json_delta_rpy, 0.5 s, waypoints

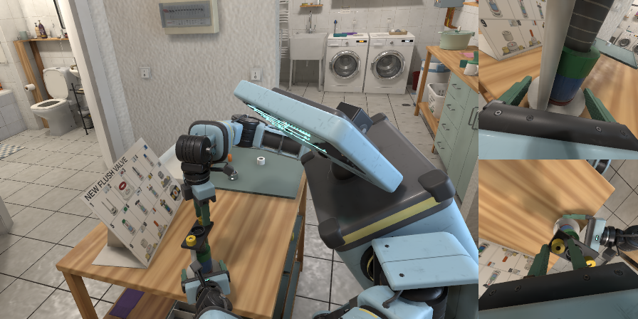R 496 -58 1007, 0 1 -100, -53 85 1, 36. L 508 -23 842, 29 -91 -31, -95 -31 1, 99. Base. Camera 327 641 1553, 7 -88 -47, -100 -5 -6

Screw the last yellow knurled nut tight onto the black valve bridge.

{"right": {"position": {"x": 0.9, "y": -0.2, "z": -0.5}, "rotation": {"roll": 0.0, "pitch": 0.0, "yaw": -6.1}, "grip": 0.12}, "left": {"position": {"x": -0.5, "y": 0.2, "z": -5.0}, "rotation": {"roll": 0.5, "pitch": 0.1, "yaw": -0.1}, "grip": 0.80}, "base": {"forward": 0.1, "left": 0.1, "turn_left": 0.0}}
